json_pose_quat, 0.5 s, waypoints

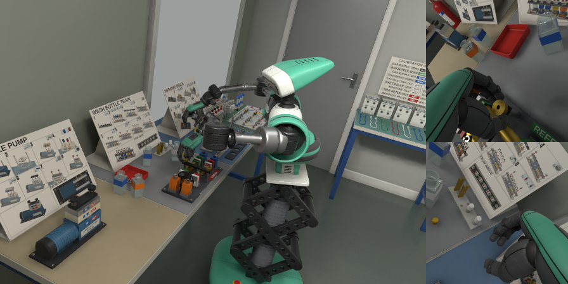R 500 -246 136, -1 -1 -100, 96 27 -1, 29, tips 15 25 124, 24 68 126, 6 69 125, -10 41 66, -21 39 60. L 457 82 94, 0 0 -100, -68 -74 -1, 23, tips 15 -28 124, 23 -67 125, 6 -65 126, -10 -41 66, -21 -39 59. Base. Camera 256 1543 882, 5 -91 -42, -98 -14 17
{"right": {"position": [0.500, -0.246, 0.136], "rotation": [0.000, -0.604, -0.797, 0.004], "gripper": 0.029, "thumb": [0.015, 0.025, 0.124], "index": [0.024, 0.068, 0.126], "middle": [0.006, 0.069, 0.125], "ring": [-0.010, 0.041, 0.066], "little": [-0.021, 0.039, 0.060]}, "left": {"position": [0.457, 0.082, 0.094], "rotation": [0.002, -0.932, 0.363, -0.001], "gripper": 0.023, "thumb": [0.015, -0.028, 0.124], "index": [0.023, -0.067, 0.125], "middle": [0.006, -0.065, 0.126], "ring": [-0.010, -0.041, 0.066], "little": [-0.021, -0.039, 0.059]}, "base": [0.000, 0.000, 0.000]}

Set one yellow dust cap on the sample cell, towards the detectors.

{"right": {"gripper": 0.028, "little": [-0.021, 0.039, 0.059]}, "left": {"position": [0.456, 0.084, 0.094], "rotation": [0.001, -0.695, 0.719, 0.003], "gripper": 0.003, "thumb": [0.018, -0.058, 0.113], "index": [0.022, -0.051, 0.121], "middle": [0.005, -0.050, 0.119], "ring": [-0.010, -0.041, 0.061], "little": [-0.020, -0.040, 0.055]}, "base": [0.000, 0.001, 0.000]}
